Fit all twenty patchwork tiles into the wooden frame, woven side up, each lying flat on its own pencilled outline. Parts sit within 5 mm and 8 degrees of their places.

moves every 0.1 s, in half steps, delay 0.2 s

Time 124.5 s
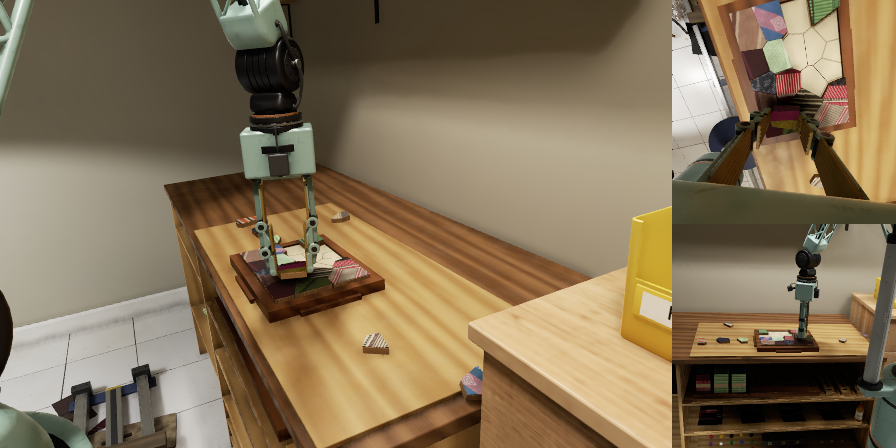C518 R474582454500600498598501520052e447398400

R497500559504430500500
R495500560503428501500
R497500561503430501500
R496500562503430501500
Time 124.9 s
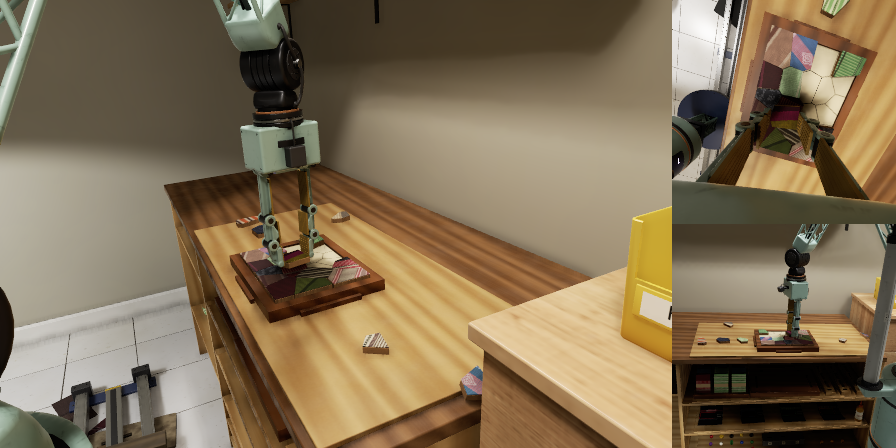C518 R473582467500600499574501567052e446401406

R495500560503430501500
R495502560502430499500
R497500559503430501500
R495500560503430501500
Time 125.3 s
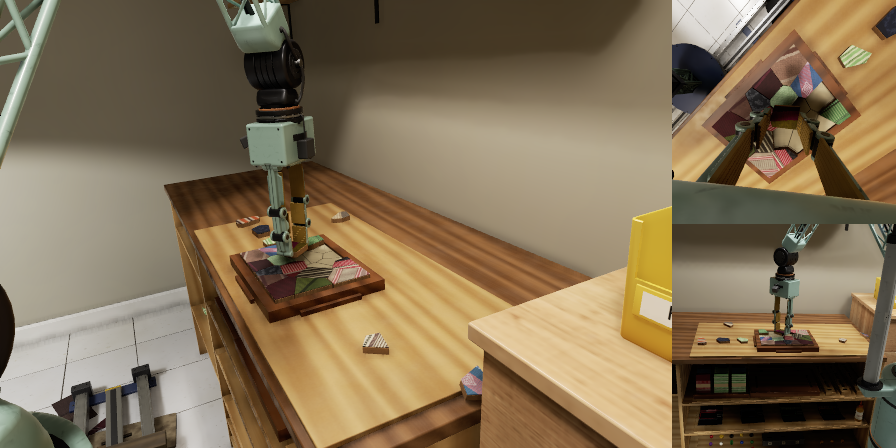C518 R472582479500600499531501595052e445405413

R494502558503430501500
R494504549504438500500
R497510541504448500500
R497512528503466501500
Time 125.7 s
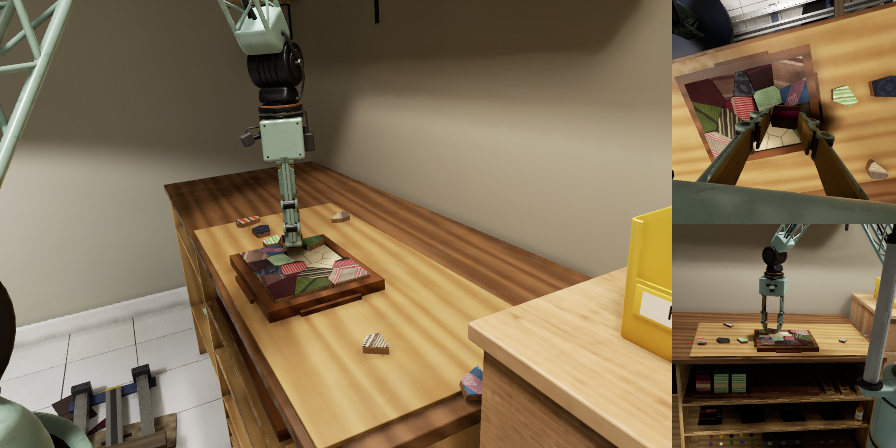C518 R471582492500600499479501598052e445410420

R499514516502480499500
hold
hold
R500498500
